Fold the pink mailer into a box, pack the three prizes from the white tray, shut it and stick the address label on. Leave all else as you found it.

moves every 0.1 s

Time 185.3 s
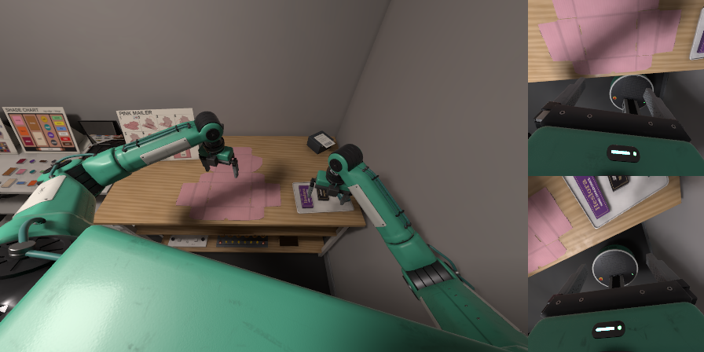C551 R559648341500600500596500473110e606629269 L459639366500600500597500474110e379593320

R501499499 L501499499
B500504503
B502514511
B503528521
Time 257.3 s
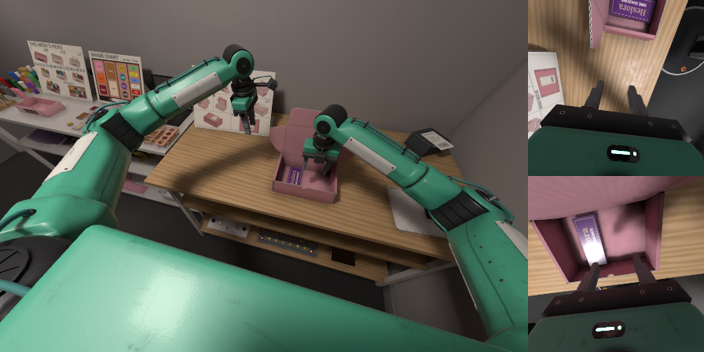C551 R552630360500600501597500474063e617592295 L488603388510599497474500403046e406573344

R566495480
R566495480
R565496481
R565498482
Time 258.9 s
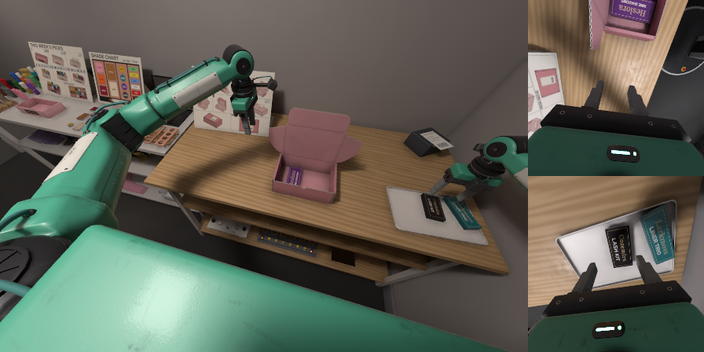C551 R662636337499600500595501469074e655580244 L488603388510599497474500403046e405573344

R504499499
hold
hold
hold
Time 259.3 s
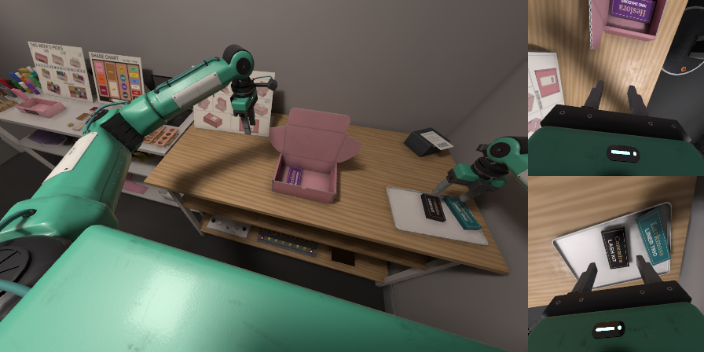C551 R663636337499600500595500469074e656580243 L488603388510599497474500403046e406573344

hold
hold
R498499500
R497499500
R497498500
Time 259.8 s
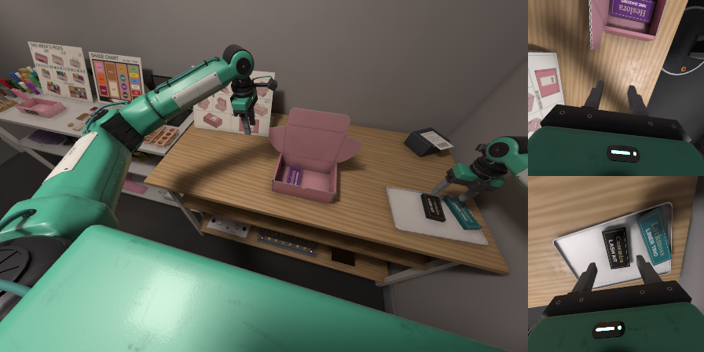C551 R663636337500600500595500469074e656580244 L488603388510599497474500403046e406573344

hold
hold
R500517497501500499494
R500533496501500499492e498508500
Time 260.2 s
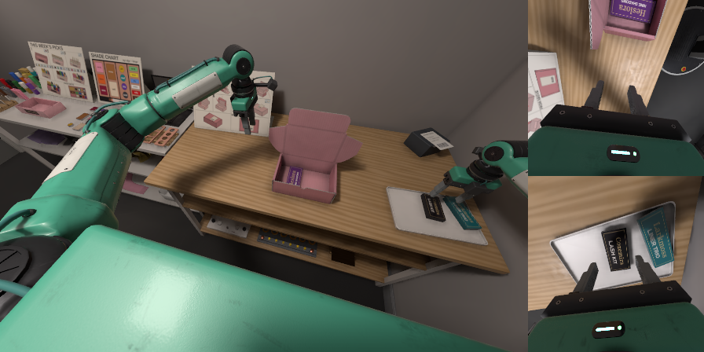C551 R663641336500600500595500469066e656581243 L488603388510599497474500403046e406573344

R500534496
R500526498
R499523499
R499518499
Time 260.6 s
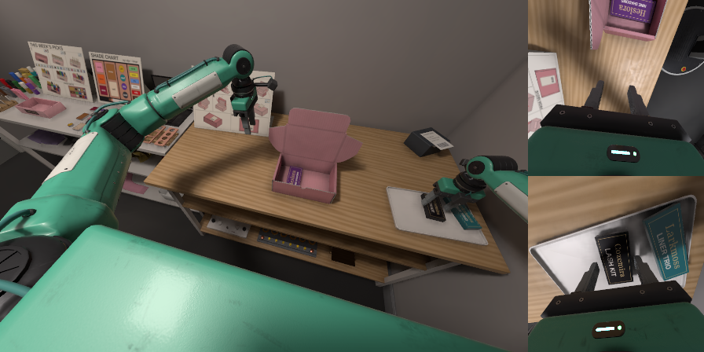C551 R663653336500600500595500469066e654585243 L488603388510599497474500403046e406573344

R499511499
hold
hold
R499498499500500500481
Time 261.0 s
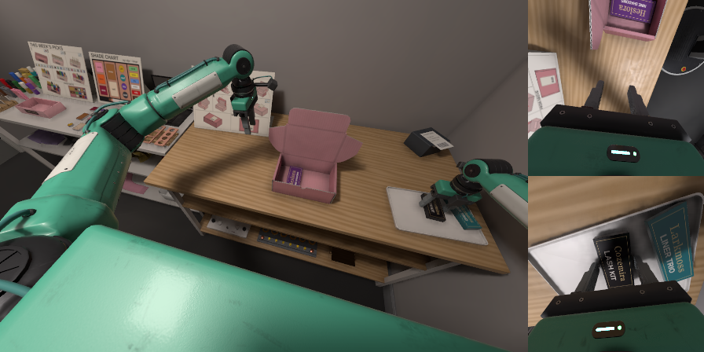C551 R663655336500600500595500469066e654586243 L488603388510599497474500403046e406573344

hold
hold
hold
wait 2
R499474499
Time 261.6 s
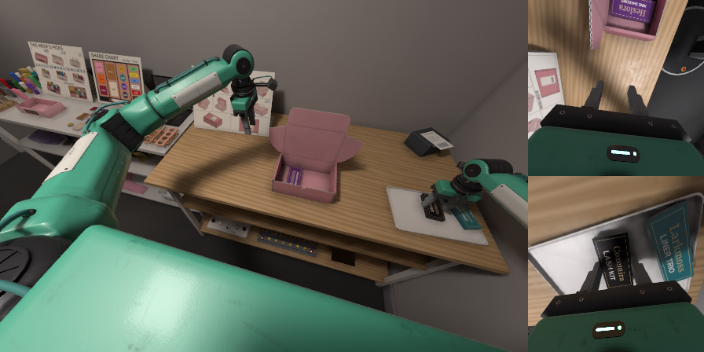C551 R663655336500600500595500469053e654586243 L488603388510599497474500403046e406573344

R499450500
R496442500
R491449500
R479460503
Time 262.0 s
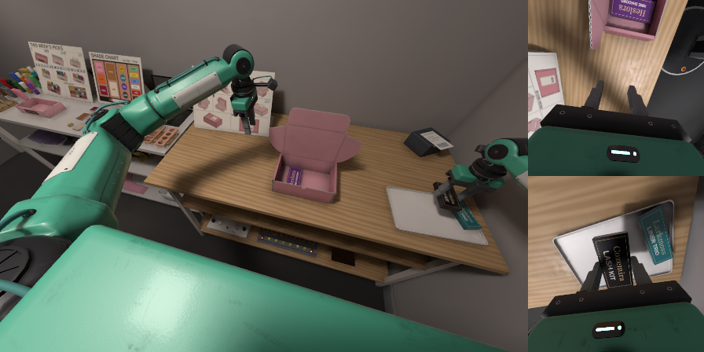C551 R661634336500600501595500469053e656579242 L488603388510599497474500403046e406573344

R465473505500499500500e499494510
R449486508e496500515
R438496509500498500500e492507521
R432501510e489511526
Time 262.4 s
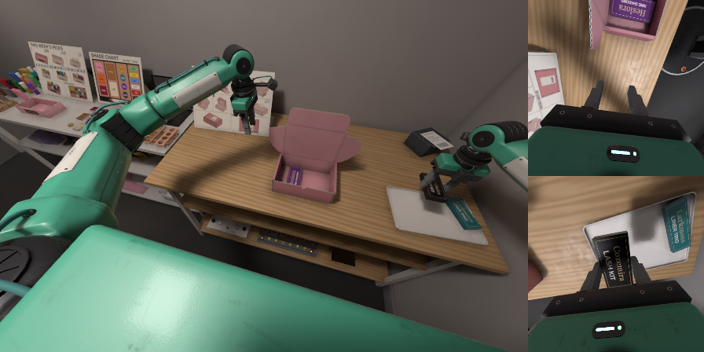C551 R640627340501600501596499471053e655579247 L488603388510599497474500403046e406573344

R432501510e487512528
R432501511500499500500e484513532
R433502510499498500500e481513534
R433502510e478513536
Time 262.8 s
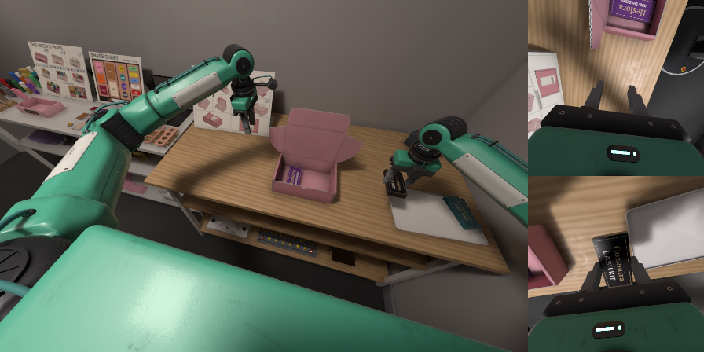C551 R611628345501600500596499472053e649584260 L488603388510599497474500403046e406573344

R432501511500499501500e474512538
R433502513
R435503515500499500500
R435504519
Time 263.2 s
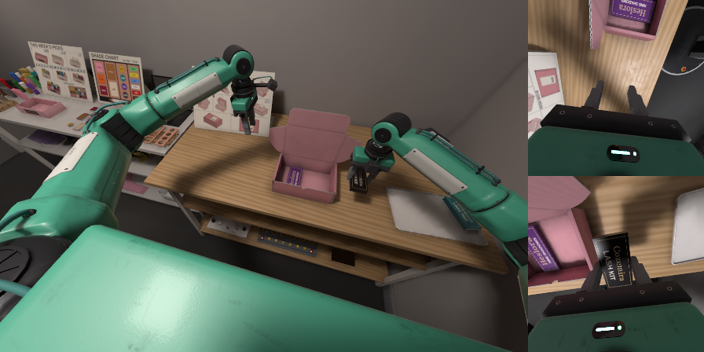C551 R582629351501600500596499474053e636590277 L488603388510599497474500403046e406573344

R437504522501499500500
R441504522
R448504520e461502532
R465502514e473499522
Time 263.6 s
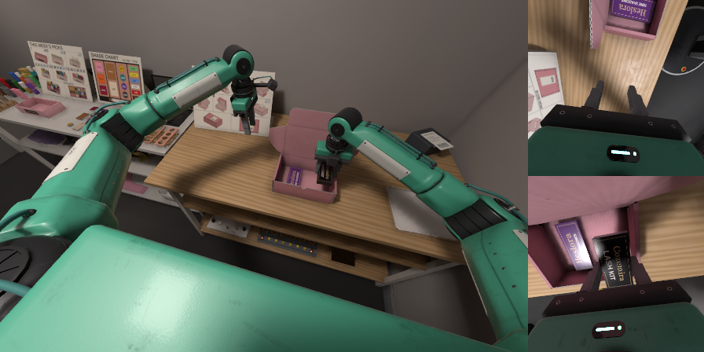C551 R556632360501600500597499474053e618592293 L488603388510599497474500403046e406573344

R483500506
R496499501
hold
R501499499
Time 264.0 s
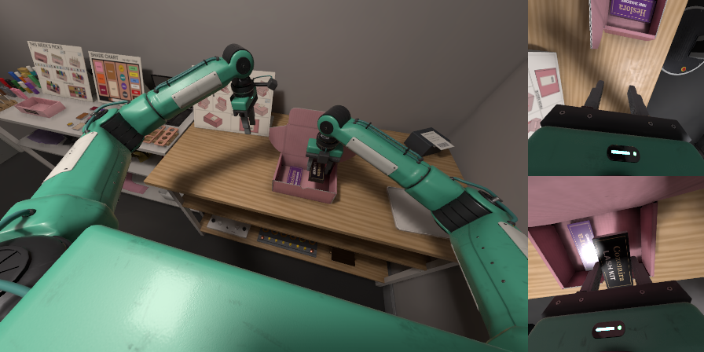C551 R552632362501600500597499474053e615592296 L488603388510599497474500403046e406573344

hold
hold
hold
R501499498
R502499498
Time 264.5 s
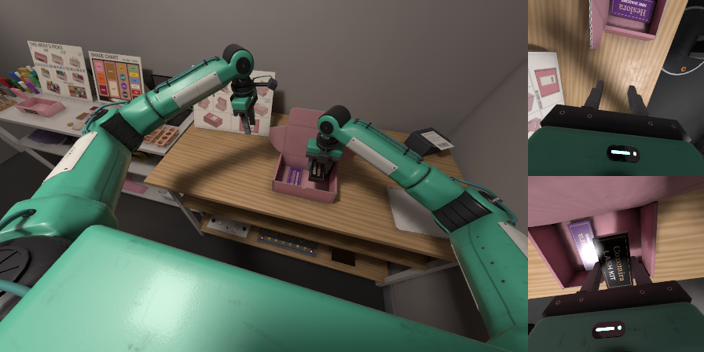C551 R552632362501600500597499475053e615592296 L488603388510599497474500403046e406573344

hold
hold
hold
R503516503500500501500
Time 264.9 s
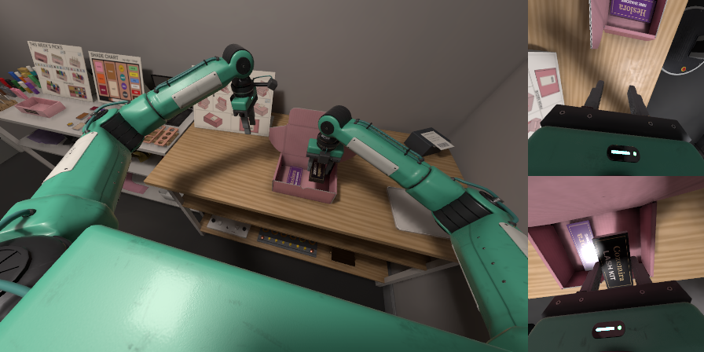C551 R552632363500600500597500475053e615592295 L488603388510599497474500403046e406573344

R504533506
R503543504
R501544501500500500500
R500533498
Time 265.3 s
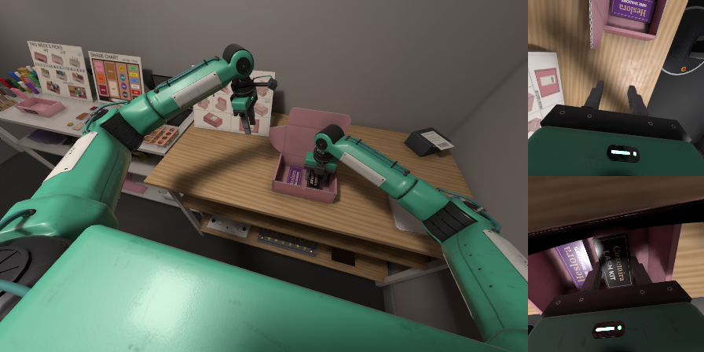C551 R553651364500600499597500474053e613599293 L488603388510599497474500403046e406573344

R499517498
R500508499
R500505499
hold
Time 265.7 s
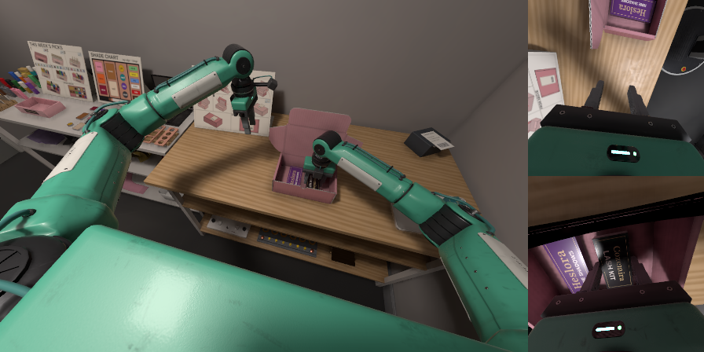C551 R553655364500600500597500475053e612602292 L488603388510599497474500403046e406573344

R501500499500500500510
hold
hold
hold
R500496498
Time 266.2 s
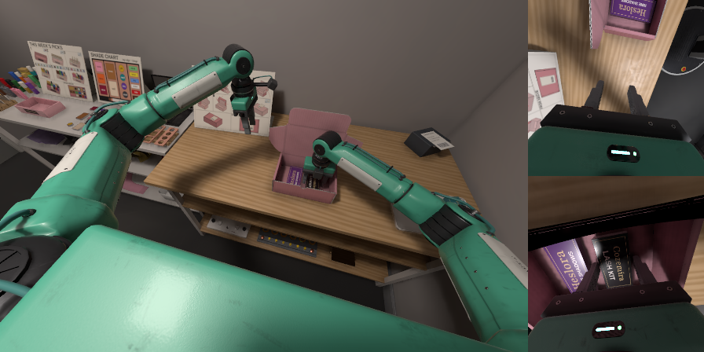C551 R553655364500600500597500475063e612602292 L488603388510599497474500403046e406573344

R500476497e504488504
R499454495
R498445491
R501449485500500500503
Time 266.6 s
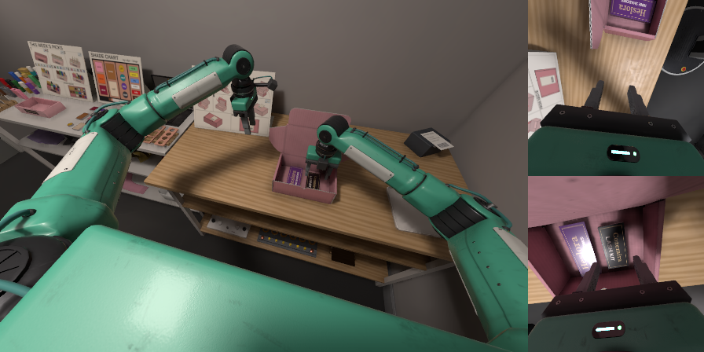C551 R553637361500600500597500475064e615595294 L488603388510599497474500403046e406573344

R524465483
R549483482
R560492481e540491469
R562493481499500500503e539489466
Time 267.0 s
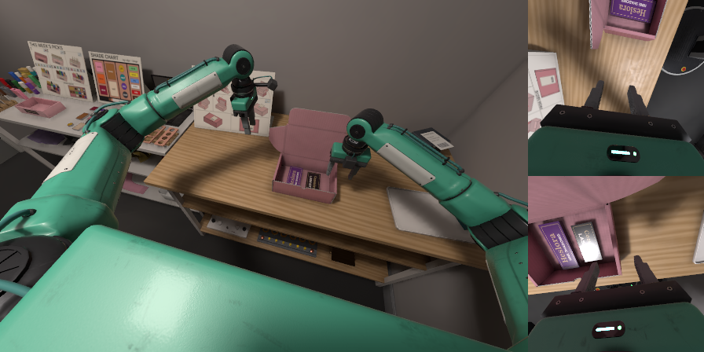C551 R573629354500600500597500475069e629591284 L488603388510599497474500403046e406573344

R561494482500499500500
R560496483
R560499485500498500500
R561501486499497500500
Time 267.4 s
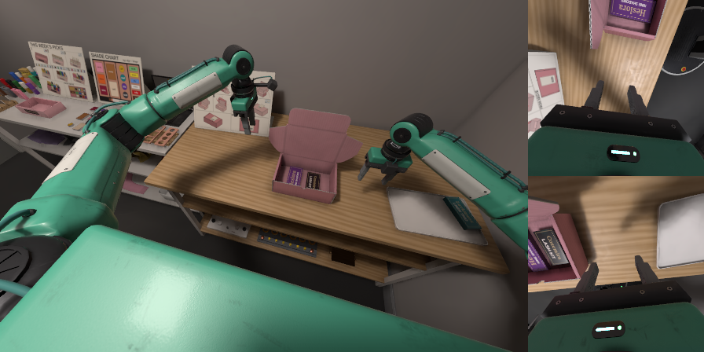C551 R600628347500600500597501477069e643587268 L488603388510599497474500403046e406573344

R562503486499496500500
R561504487500496500500
R561505488500496500500e516489472
R561506488500495499500
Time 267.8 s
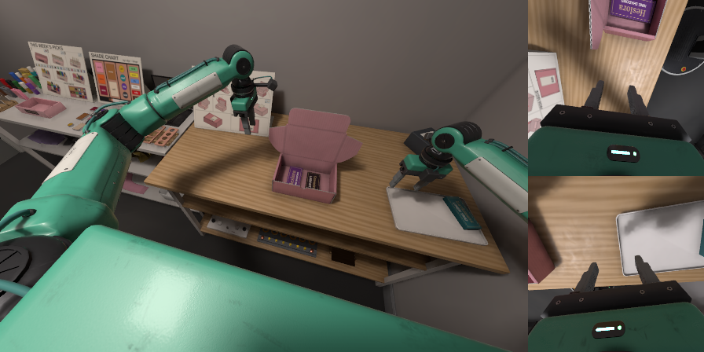C551 R627631342499600499599501483069e652583254 L488603388510599497474500403046e406573344

R561505488500495499500
R561505488500496500500
R562505488501496500500
R561505488501495499500
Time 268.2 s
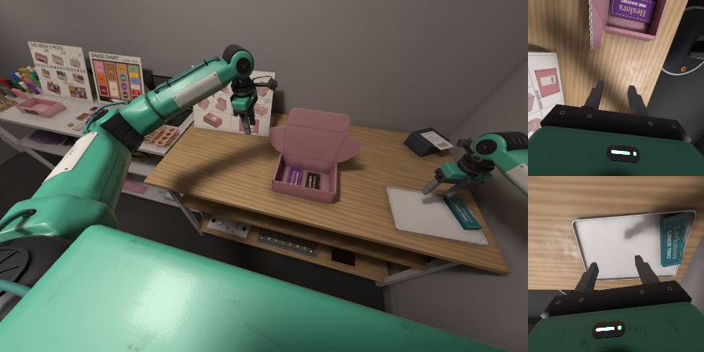C551 R654633337499600500600501491069e656580244 L488603388510599497474500403046e406573344

R560504488500495499500
R559504488500496499500e502494498
R556504489500496499500e501494502
R550504490500496499500
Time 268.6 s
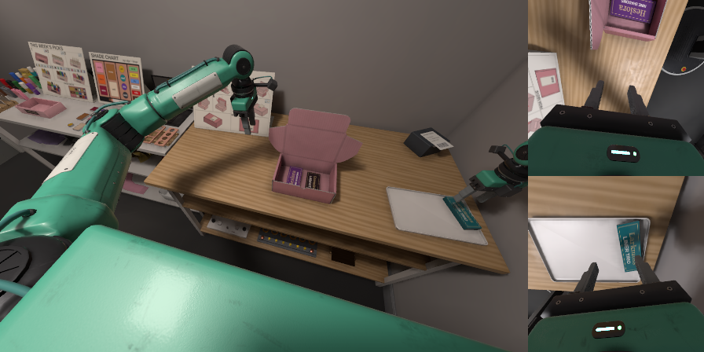C551 R680636332499600499600501498069e657577241 L488603388510599497474500403046e406573344

R533502493
R514500497
R503499500
R500498500
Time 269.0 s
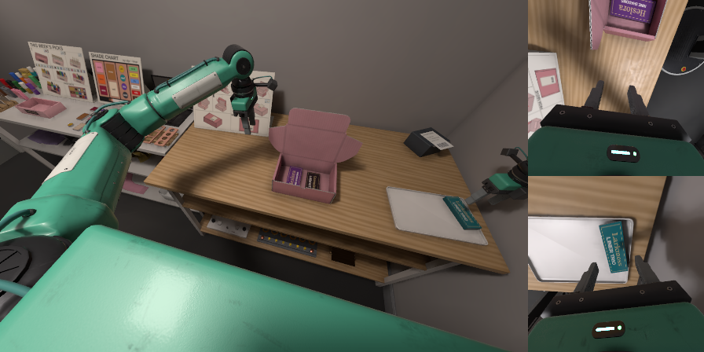C551 R687637331500600499600500499069e657577242 L488603388510599497474500403046e406573344

hold
hold
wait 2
R497498500
hold
